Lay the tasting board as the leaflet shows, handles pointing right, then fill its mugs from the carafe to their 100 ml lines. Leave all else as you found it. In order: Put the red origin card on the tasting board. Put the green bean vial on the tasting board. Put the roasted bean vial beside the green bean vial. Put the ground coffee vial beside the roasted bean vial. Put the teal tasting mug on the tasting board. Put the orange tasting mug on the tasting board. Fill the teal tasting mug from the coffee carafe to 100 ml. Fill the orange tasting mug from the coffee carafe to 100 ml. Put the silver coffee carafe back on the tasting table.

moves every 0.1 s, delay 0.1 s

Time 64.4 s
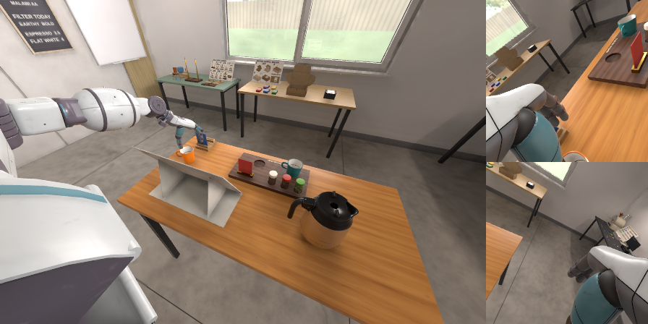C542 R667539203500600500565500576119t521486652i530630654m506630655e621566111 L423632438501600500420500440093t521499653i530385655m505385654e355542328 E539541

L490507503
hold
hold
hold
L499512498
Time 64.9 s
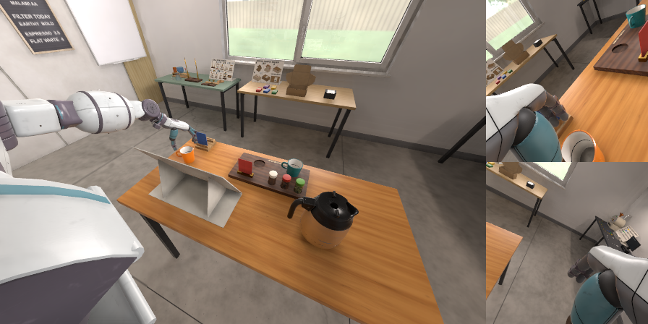C542 R667539203500600500565500576119t521486652i530630654m506630655e621566111 L420634439500600500421500439093t521499653i530385655m505385654e355542328 E539541

L498525497
L499532498
L500528500
L500517500
L499507499
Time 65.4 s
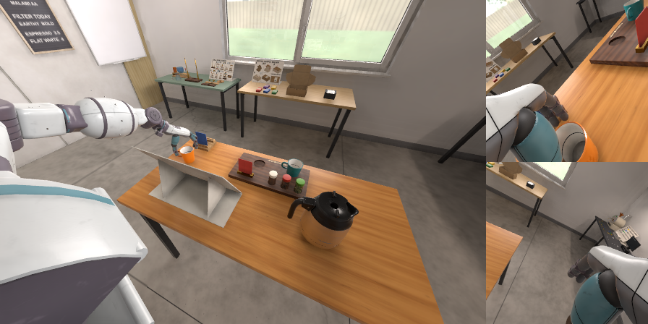C542 R667539203500600500565500576119t521486652i530630654m506630655e621566111 L420645438500600500420500439093t521499653i530385655m505385654e357544330 E539541

hold
hold
hold
Lt500496500i500503500m501504500
Lt500494500i500505500m501505500
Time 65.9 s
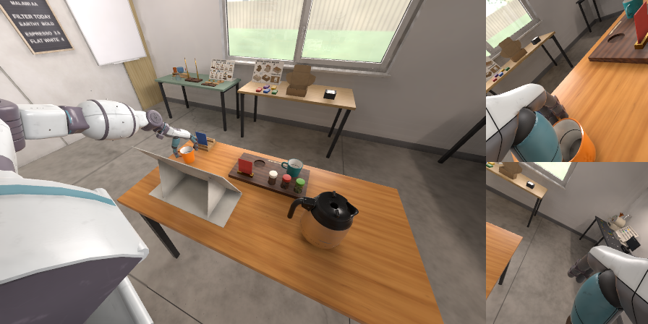C542 R667539203500600500565500576119t521486652i530630654m506630655e621566111 L420646438500600500421500439089t521497653i530387655m506387654e357544330 E539541

Lt500494500i500505500m500505500
Lt500495500i500505500m500505500
Lt500495500i500505500m500505500
Lt500495500i500505500m500505500
Lt500495500i500505500m500505500
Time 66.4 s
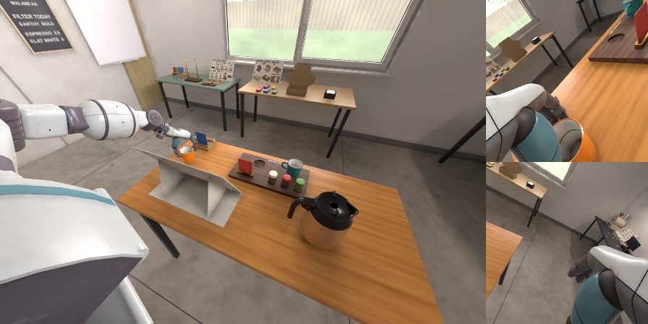C542 R667539203500600500565500576119t521486652i530630654m506630655e621566111 L420646438500600500421500439074t521489653i530394655m506395654e357544330 E539541

Lt500495500i499500500m500505500
Lt500495500i500499500m500505500
Lt500498500i500502500m500501500
L500500500t500492500i500507500m500502500
Lt501486499i500511499m500505499
L505494499t501484499i500511500m500506499
L513483498t501483499i500512500m500507499
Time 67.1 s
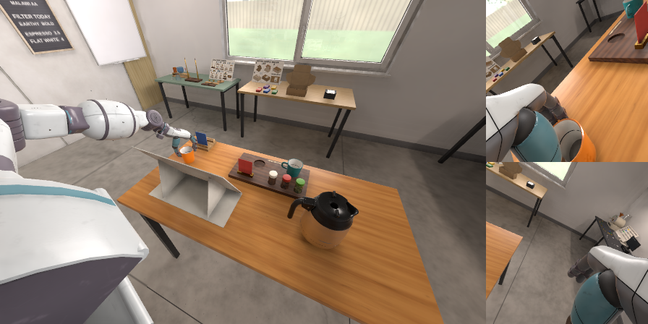C542 R667539203500600500565500576119t521486652i530630654m506630655e621566111 L420646437500600500420500439067t521485653i530397655m506398654e357544330 E539541

L528471497500502500500t501483498i499511499
L545464494500503500500
L558464492500505500500
L565469492500506500500
L568479492500509500500
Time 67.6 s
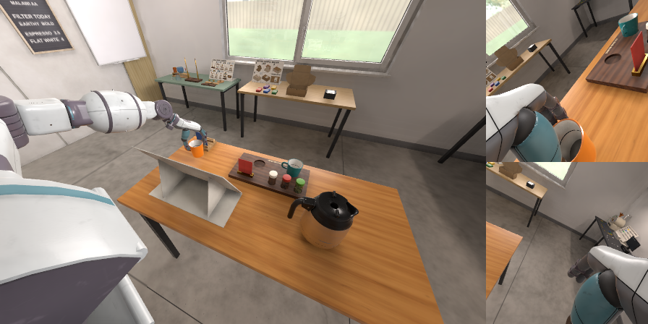C542 R667539203500600500565500576119t521486652i530630654m506630655e621566111 L443630434500600500417500444067t522485653i530397654m505399654e359544333 E539541

L570488491500511500500
L571494491500512500500e527507529
L571497491500513500500e532507530
L572498492500514500500e537506532
L573502490499514500500e540507532
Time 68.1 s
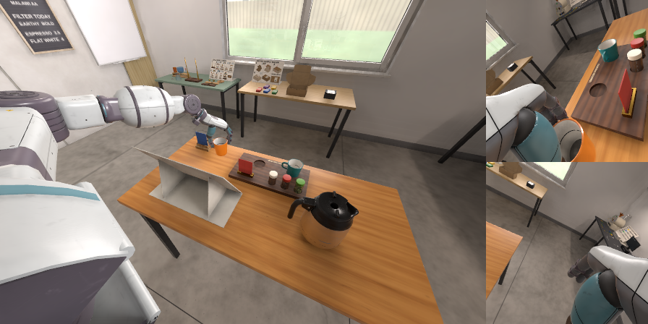C542 R667540204500600500565500576119t521486652i530630654m506630655e621566111 L479627429499600500407499463067t522485653i530397654m505399654e374548346 E539541

L572501491500512499500e541506530
L571504490500510499500e542507528
L570508491500507499500e545508527
L569513491500505500500e547509525
L558516492501503500500e541509520
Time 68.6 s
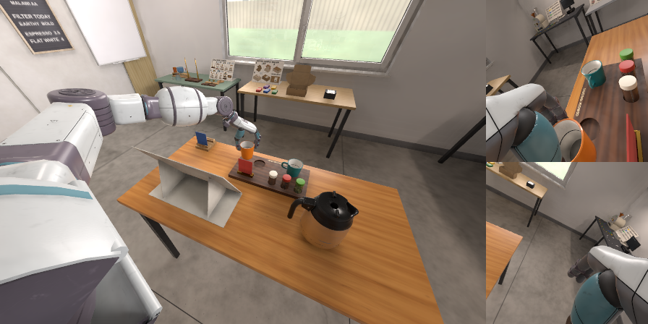C542 R667539203500600500565500576119t521486652i530630654m506630655e621566111 L514631424500600499402500479067t522485653i530397654m505399654e397551360 E539541

L541517495501502500500e530508513
L521515497e517506507
hold
L499501500t500483498
L499499500
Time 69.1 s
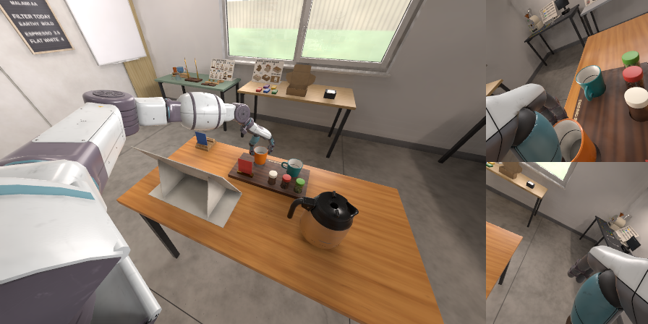C542 R667539203500600500565500576119t521486652i530630654m506630655e621566111 L526636422500600500402500480067t521485653i530397654m505399654e406553364 E539541

hold
hold
hold
L499505499
L498511498500499500500
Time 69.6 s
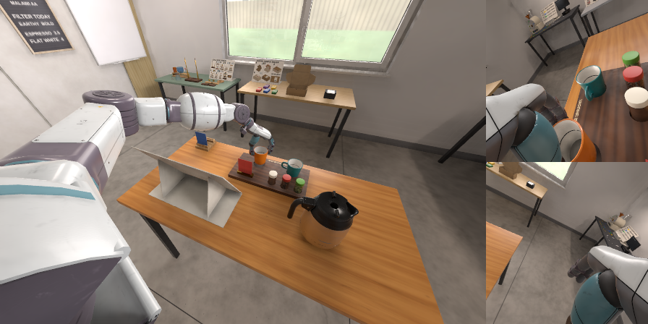C542 R667539203500600500565500576119t521486652i530630654m506630655e621566111 L525637422500600500402500480067t521485653i530397654m505399654e406554364 E539541

L498513498
L499510500
L500508501501500500500
L501507500
hold
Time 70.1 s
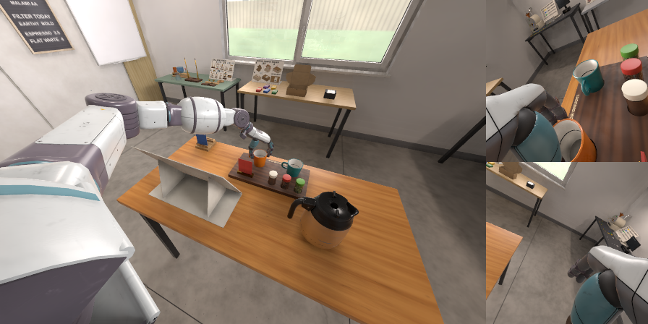C542 R667539203500600500565500576119t521486652i530630654m506630655e621566111 L525643422500600501402500479067t521485653i530397654m505399654e406556364 E539541

hold
L499500500
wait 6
L499501500t500491500i500506500m500503500
Lt500501500i500501500m500501500
Li500499500m500499500
L500501500
Lt500501500i500499500m500499500
Li500499500m500499500
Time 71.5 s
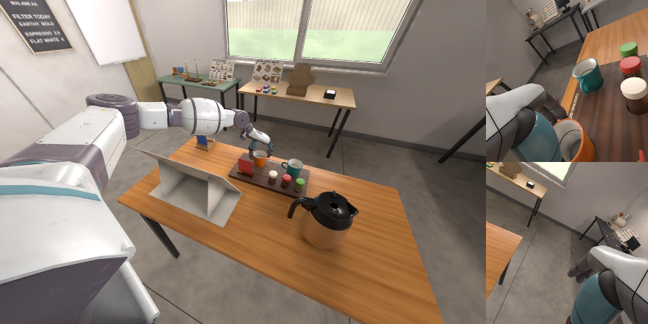C542 R667539203500600500565500576119t521486652i530630654m506630655e621566111 L525643422500600501402500479071t521488653i530395654m505397655e406556364 E539541

Lt500505500i500495500m500495500
Lt500508500i500492500m500492500
Lt500510500i500490500m500490500
Li500495500
hold
hold
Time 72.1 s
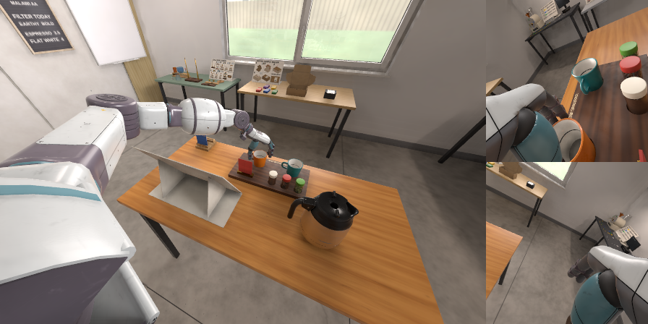C542 R667539203500600500565500576119t521486652i530630654m506630655e621566111 L525643422500600501402500479092t521498653i530385655m505386655e406556364 E539541

L500493500
L500480500
L500463500e494486499
L500451499e492481498
L500442499e492480498
